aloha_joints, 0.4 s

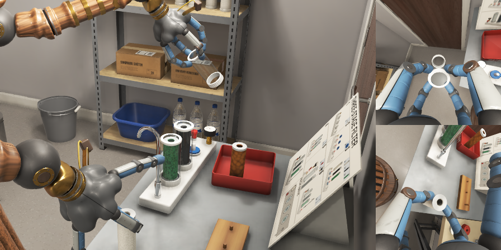R joints 84 49 -138 101 41 -25 79, 494 -146 963, 37 53 -77, 82 -57 0, 34, tips 0 -27 178, 143 0 160, 0 26 177, -143 0 160. L joints 46 -12 -15 120 0 -68 100, 552 498 1127, 56 31 -77, 63 -76 16, 47, tips 0 34 178, 32 1 178, 0 -33 178, -36 0 178. Torso joints 725. Camera 708 -838 1564, -11 88 -46, 99 15 4
[0.804, -0.216, -0.253, 2.091, -0.004, -1.183, 1.749, 0.24, 0.000, 0.034, 0.178, 0.032, 0.001, 0.178, 0.000, -0.033, 0.178, -0.036, 0.000, 0.178, 1.468, 0.858, -2.416, 1.771, 0.720, -0.440, 1.377, 0.17, 0.000, -0.027, 0.178, 0.143, 0.000, 0.160, 0.000, 0.026, 0.177, -0.143, 0.000, 0.160, 0.725]

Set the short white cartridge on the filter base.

[0.804, -0.216, -0.253, 2.092, -0.004, -1.182, 1.749, 0.17, -0.002, -0.002, 0.156, -0.010, 0.002, 0.152, -0.004, 0.014, 0.144, 0.016, 0.002, 0.140, 1.479, 0.866, -2.412, 1.800, 0.716, -0.460, 1.384, 0.09, 0.000, -0.003, 0.165, 0.130, 0.000, 0.169, 0.000, -0.007, 0.157, -0.130, 0.000, 0.169, 0.725]
